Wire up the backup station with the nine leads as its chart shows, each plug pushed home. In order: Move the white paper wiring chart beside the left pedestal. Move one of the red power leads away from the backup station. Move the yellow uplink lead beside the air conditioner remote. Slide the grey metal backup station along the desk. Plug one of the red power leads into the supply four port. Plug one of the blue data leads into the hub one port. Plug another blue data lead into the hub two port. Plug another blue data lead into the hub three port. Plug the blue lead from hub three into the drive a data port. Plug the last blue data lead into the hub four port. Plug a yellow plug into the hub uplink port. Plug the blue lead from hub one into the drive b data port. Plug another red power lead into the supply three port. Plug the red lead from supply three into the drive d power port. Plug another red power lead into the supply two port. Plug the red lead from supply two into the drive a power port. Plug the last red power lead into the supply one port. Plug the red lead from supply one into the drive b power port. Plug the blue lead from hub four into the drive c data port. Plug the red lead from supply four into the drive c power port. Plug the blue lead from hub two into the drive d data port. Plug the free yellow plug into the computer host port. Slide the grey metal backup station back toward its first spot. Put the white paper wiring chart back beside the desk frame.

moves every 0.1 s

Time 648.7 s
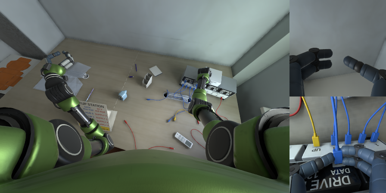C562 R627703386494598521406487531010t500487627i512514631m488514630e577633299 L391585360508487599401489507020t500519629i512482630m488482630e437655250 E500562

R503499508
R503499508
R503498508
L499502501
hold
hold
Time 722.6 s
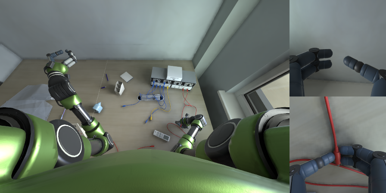C562 R589741299497600493595500468008t500486629i512511631m488511631e550655241 L394586363508487599401489507020t500519629i512482630m488482630e440655255 E500562

Rt500502499i500498499m500498499
Rt500507495i500495496m500495496
Rt500512491i500491493m500491493
Rt500513490i500489493m500489493
Rt500513492
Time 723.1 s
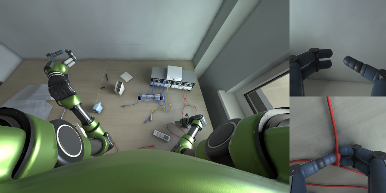C562 R588742299498600493595500468004t500489626i512510629m488509629e550655240 L394586363508487599401489507020t500519629i512482630m488482630e440655255 E500562

Rt500508496i500492496m500493496
Rt500507497i500493497m500493497
hold
hold
R501493500
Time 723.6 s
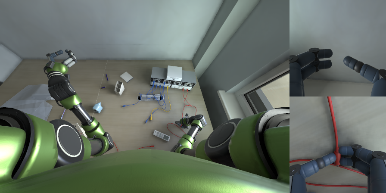C562 R588742299498600493595500468004t500488627i512510630m488510630e550655241 L394586363508487599401489507020t500519629i512482630m488482630e440655255 E500562

R501485502
R503472508
R506463514501498499500
R513455522503493495500
R519452527505488492500t500508496i500491496m500492496
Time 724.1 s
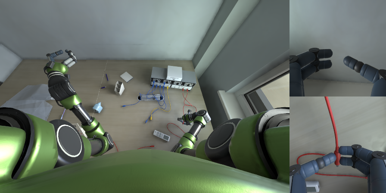C562 R592727305502600495596497473004t500488627i512510630m488509630e550655240 L394586363508487599401489507020t500519629i512482630m488482630e440655255 E500562

R526454531507482487500t500510495i500490495m500491495
R530457533509476484500t500508496i500491495m500492495
R533460535510472482500i500492495m500493496
R533461536511470481500
R532462538511468481500
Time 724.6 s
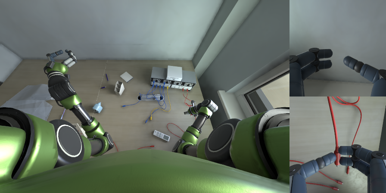C562 R606708322525595516596473510004t500488628i512510630m488509630e556656246 L394586363508487599401489507020t500519629i512482630m488482630e440655255 E500562

R530464538511467481500
R529468538510465482500
R527473537508464483500
R526479535507463484500
R526485533505463485500
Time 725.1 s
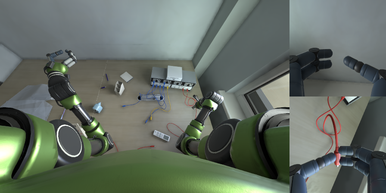C562 R617696338532584543571448548004t500488628i512510630m488509630e562655254 L394586363508487599401489507020t500519629i512482630m488482630e440655254 E500562

R525491530503462487500
R525495527501462487500
R523500523499461488500
R523503520497461489500i500491495m500492495
R522505516494461490500t500510495i500490494m500491495
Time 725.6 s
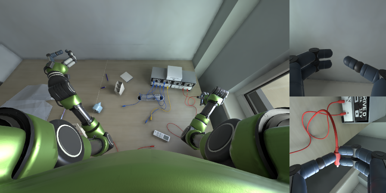C562 R629694352513579560515439578004t500488628i512510630m488509630e570653264 L394586363508487599401489507020t500519629i512482630m488482630e440655254 E500562

R522506514492462491500t500511494i500489493m500490494
R521504512490462491500t500512493
R521500511488462491500i500488492m500489493
R520494511486463490500
R520487513485464490500
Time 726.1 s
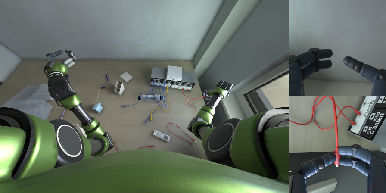C562 R638695358493588546459455579003t500489628i512510630m488509630e581647277 L394585363508487599401489507020t500519629i512482630m488482630e440655254 E500562

R519478515483465489500
R518469518482467489500
R514461520481470488500
R511457522482474488500
R507457521485480489500
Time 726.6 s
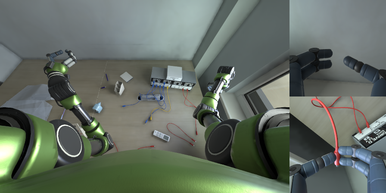C562 R646681366494599516420486558003t500489627i512510630m488509630e588636294 L394585363508487599401489507020t500519629i512482630m488482630e440655254 E500562

R504462517489485491500t500510495i500489493m500490494
R501474510493491495500t500507497i500491494m500492495
hold
hold
hold
hold
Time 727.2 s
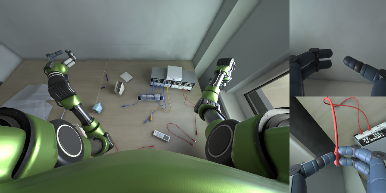C562 R646672370498600507413495550004t500488628i512510630m488509630e589631301 L394585363508487599401489507020t500519629i512482630m488482630e440655254 E500562

hold
hold
R499499499
R498499499
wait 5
R499503499e500504501 L499504499e500505501
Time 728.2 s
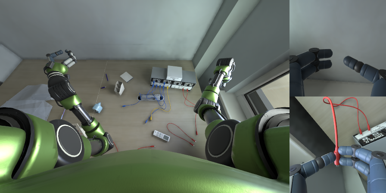C562 R646673370498600507413495550004t500488628i512510630m488509630e588631301 L394585363508487599401489507020t500519629i512482630m488482630e440655254 E500562

R499510498e500512501 L499512499e500512501
R499520498e500520500 L499521499e500520500
R500527499e500524500 L500528499e502524498
R500529499e500525500 L500530499e502526497
R500527499e500525500 L499528498e501526498
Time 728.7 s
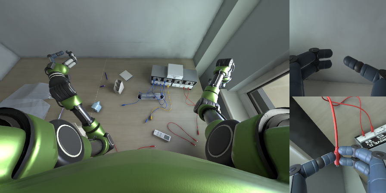C562 R646674370498600507413495550004t500488628i512510630m488509630e588631301 L394587363508487599401489507020t500519629i512482630m488482630e441655253 E500562

R499525499e500525501 L499525498e500525500
R499524499e500524501 L499524498e499525501
R499524499e500524501 L499524499e499525501
R500520499e500524501 L499521499e498524504
R500513499e500519502 L499513499e496520506
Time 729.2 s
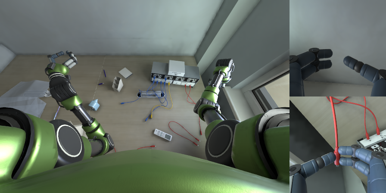C562 R646674370498600507413495550004t500488628i512510630m488509630e588631301 L394587363508487599401489507020t500519629i512482630m488482630e441655253 E500562

hold
hold
L499500498
hold
hold
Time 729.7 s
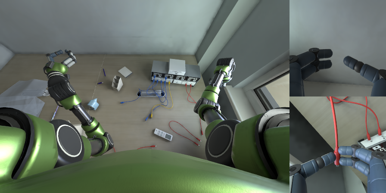C562 R646672370498600507413495550004t500488628i512510630m488509630e589631301 L394585363508487599401489507020t500519629i512482630m488482630e440655254 E500562

hold
R494496497502495498500
R486493495503489495500
R474495499502483494500
R463499507499480495500
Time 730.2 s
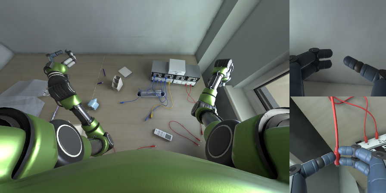C562 R642671369502599510408498539004t500488628i512510630m488509630e584636297 L394585363508487599401489507020t500519629i512482630m488482630e440655254 E500562

R457508520497480497500
R455516530496482499500
R459524533497486500500
R466528531498490501500
R477533522499494501500t500509495i500490493m500491495
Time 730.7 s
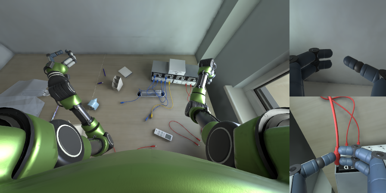C562 R624679381502600505401501515004t500488628i512510630m488509630e576636300 L394586363508487599401489507020t500519629i512482630m488482630e440655254 E500562

R487536513500497501500t500511494i500488492m500490494
R494535505t500512493i500487492m500489494
R497531501501499500500
R499519499m500489493
Rt500508496i500490493m500492495
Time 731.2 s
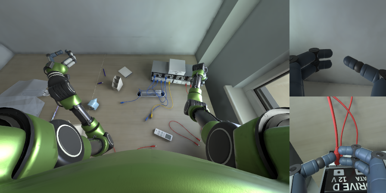C562 R620693384501600505401501512004t500489628i512509630m488509630e575636301 L394585363508487599401489507020t500519629i512482630m488482630e440655254 E500562

R500501499t500507497i500491494
hold
Rt500508496
R500499500
R501501504501497500500
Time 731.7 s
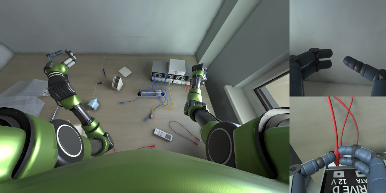C562 R620694384501600505401501512004t500488629i512509630m488509630e575636301 L394585363508487599401489507020t500519629i512482630m488482630e440655254 E500562

R501502509502494500500
R502502511
R502500511
R502499510501499500500
R501498508
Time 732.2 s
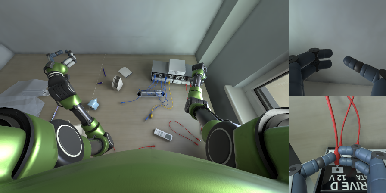C562 R621695389501600507400501506004t500488629i512509630m488509630e576633304 L394586363508487599401489507020t500519629i512482630m488482630e440655254 E500562

R501499506
R501498506
R501499505
R500499504
R501498505t500509495i500490493
